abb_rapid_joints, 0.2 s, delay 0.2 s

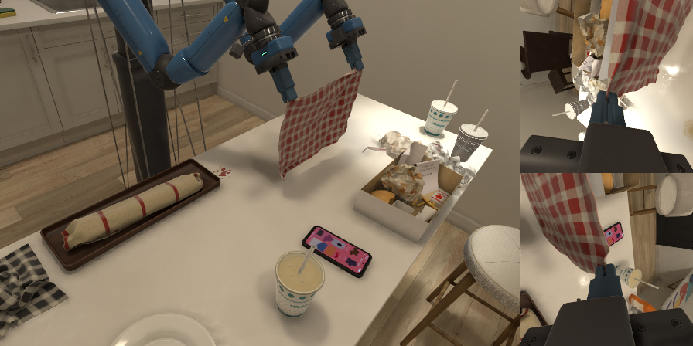R joints -24 28 111 -15 -103 -74, 623 -41 1215, 63 -1 -78, 78 -1 63, 2. L joints 8 24 118 6 -103 -95, 624 271 1216, 64 -1 -77, -77 0 -64, 3. Torso joints 809. Base. Camera 1044 -637 1560, -49 61 -63, 73 68 9
T_ROB_R: MoveAbsJ [-23.6,28.4,111.1,-15.3,-102.5,-74.2], vmax, fine, tool0;
T_ROB_R: g_MoveTo 1.9;
T_ROB_L: MoveAbsJ [8.1,24.4,118.4,5.7,-103.4,-94.9], vmax, fine, tool0;
T_ROB_L: g_MoveTo 2.8;
Set_torso [808.9];
Set_base [0.0,0.0,0.0];

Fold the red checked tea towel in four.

T_ROB_R: g_MoveTo 3.6;
T_ROB_L: g_MoveTo 3.8;
Set_base [0.0,-0.1,0.0];
